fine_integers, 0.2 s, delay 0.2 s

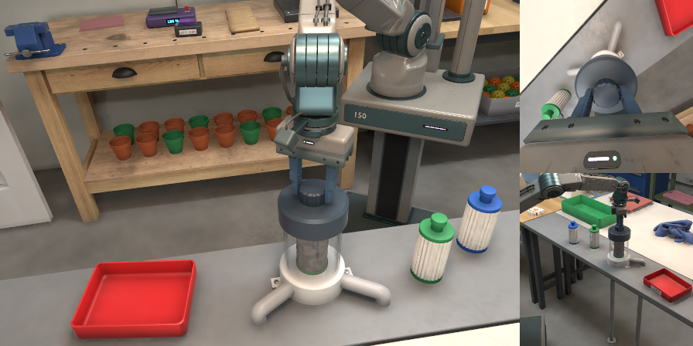R 700 0 220, 0 -1 -100, 0 -100 1, 47. Camera 1222 202 650, -71 -41 -57, -46 89 -6
69956,13,21985,31315,-19,9,4719

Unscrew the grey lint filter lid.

69961,16,21973,31313,-6,3,3752
